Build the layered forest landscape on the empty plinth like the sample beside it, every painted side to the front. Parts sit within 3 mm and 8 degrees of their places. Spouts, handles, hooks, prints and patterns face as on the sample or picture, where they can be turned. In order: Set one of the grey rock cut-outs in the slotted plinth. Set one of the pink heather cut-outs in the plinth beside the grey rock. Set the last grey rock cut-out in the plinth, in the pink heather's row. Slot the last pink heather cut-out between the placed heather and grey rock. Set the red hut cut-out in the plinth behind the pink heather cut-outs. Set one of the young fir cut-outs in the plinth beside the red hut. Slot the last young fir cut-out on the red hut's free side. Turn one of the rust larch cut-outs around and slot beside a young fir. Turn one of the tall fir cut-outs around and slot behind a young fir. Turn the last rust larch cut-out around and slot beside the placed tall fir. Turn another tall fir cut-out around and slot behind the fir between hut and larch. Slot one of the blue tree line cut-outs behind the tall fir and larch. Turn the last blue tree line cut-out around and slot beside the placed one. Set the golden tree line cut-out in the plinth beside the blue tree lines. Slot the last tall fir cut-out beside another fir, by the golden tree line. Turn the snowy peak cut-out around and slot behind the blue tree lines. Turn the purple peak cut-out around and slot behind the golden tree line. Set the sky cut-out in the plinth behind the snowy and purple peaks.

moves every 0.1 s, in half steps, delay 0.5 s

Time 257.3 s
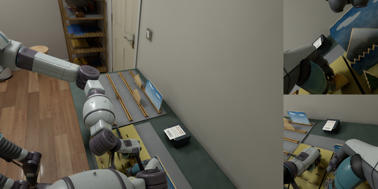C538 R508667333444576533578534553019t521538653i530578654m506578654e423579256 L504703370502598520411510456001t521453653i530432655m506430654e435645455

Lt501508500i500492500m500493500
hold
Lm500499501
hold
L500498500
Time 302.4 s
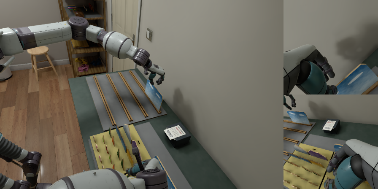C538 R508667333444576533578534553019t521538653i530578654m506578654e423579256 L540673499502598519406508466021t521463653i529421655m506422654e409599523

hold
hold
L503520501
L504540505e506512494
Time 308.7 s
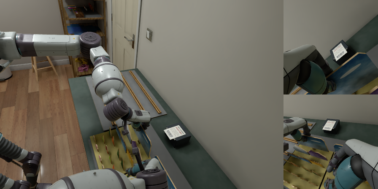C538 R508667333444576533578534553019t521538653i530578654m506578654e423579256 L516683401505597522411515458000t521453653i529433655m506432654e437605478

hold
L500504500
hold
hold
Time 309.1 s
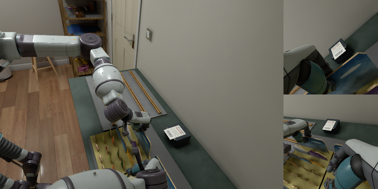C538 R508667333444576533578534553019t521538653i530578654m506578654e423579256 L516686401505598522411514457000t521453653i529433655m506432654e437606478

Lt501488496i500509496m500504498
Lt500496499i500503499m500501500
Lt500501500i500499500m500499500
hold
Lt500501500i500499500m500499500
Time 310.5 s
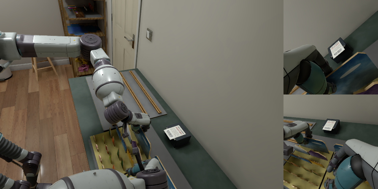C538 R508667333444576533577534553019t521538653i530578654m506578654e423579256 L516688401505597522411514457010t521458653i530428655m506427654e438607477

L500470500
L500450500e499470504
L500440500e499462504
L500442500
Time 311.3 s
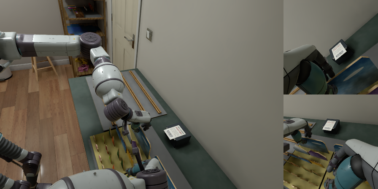C538 R508667333444576533577534553019t521538653i530578654m506578654e423579255 L516683401505597522411514458020t522462653i530422655m506422654e437604478

hold
hold
L496494501t500502500i500499500m500498500
L491484505500502500500t500505500i500495500m500494500
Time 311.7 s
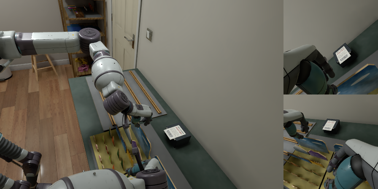C538 R508667333444576533578534553019t521538653i530578654m506578654e423579255 L516674401505598522411514457020t522462653i530422655m506422654e437600479

L476464518496506501500t500508500i500492500m500491500
L456446535494510502500t500510500i500490500m500490500e471466568
L431434555492514502500t500511500i500489500m500490500e453456597
L410434568490520503500t500511500i500489500m500489500e434460619
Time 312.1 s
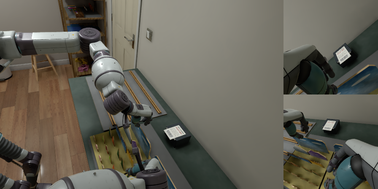C538 R508667333444576533577534553019t521538653i530578654m506578654e423579255 L516673401505597522411514457020t522462653i530422655m506422654e437599479

L397452578487522506500t500510500i500491500m500491500e417480637
L390476583488524508500e405496639
L390492585488524508500e393504634
L392496582488524508500e381504629
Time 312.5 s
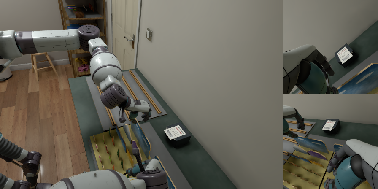C538 R508667332444576533577534553019t521538653i530578654m506578654e423579255 L511667404505598520409513461036t522470653i530414655m506413654e434596486

L393502580488524508500e376512618
L399504573488522510500e377514603
L420510560490518509500e395516579
L442512543494512506500e422512552
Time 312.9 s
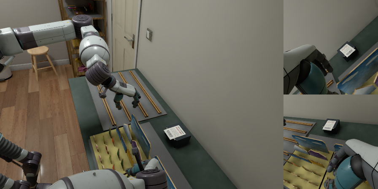C538 R508667333444576533577535553019t521538653i530578654m506578654e423579255 L492658418506599512404509474060t521482653i530402655m505402654e419591512

L468516525497508503500
L485512511499504503500
hold
hold
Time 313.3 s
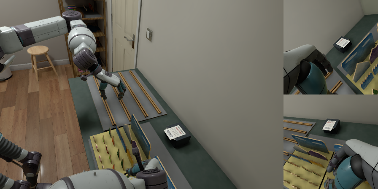C538 R508667333444576533577535553019t521538653i530578654m506578654e423579255 L470657434503600503401503490061t521483653i530401655m505401654e395593535

hold
hold
hold
hold
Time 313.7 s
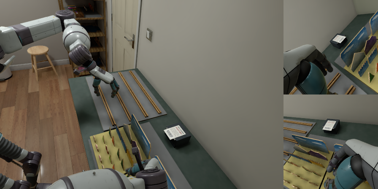C538 R508667333444576533578534553019t521538653i530578654m506578654e423579255 L462659440501600500400501496061t521483653i530401655m505401654e383595543

hold
hold
hold
hold
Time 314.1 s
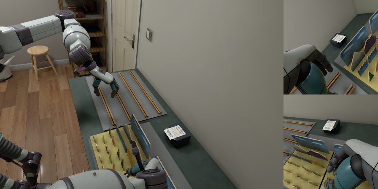C538 R508667333444576533578534553019t521538653i530578654m506578654e423579255 L462660440500600500400500496061t521483653i530401655m505401654e383595543

hold
hold
hold
hold
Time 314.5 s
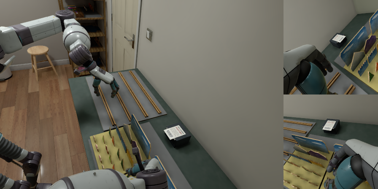C538 R508667333444576533578534553019t521538653i530578654m506578654e423579255 L462660440500600500400500496061t521483653i530401655m505401654e383595543

done
